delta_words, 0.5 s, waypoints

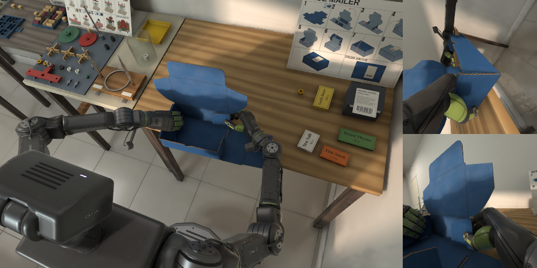R -27 945 578, -78 48 40, 12 -52 84, 0, tips 20 44 122, 21 62 125, 4 51 125, -13 53 121, -28 55 109. L -252 954 591, 18 79 58, -95 -1 31, 32, tips 16 -26 124, 21 -74 125, 4 -72 125, -12 -71 122, -27 -73 109. Base. Camera 1866, -12 87 48, 99 14 0

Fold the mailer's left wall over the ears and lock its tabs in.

R right 0 tipaway 0 open 1t490508496i500488496m500496498r500500500l500500500 L left 1 down 1 away 1 tipaway 0 open 6t500504501i501501500m500500501r500498500l500498500 B500500500
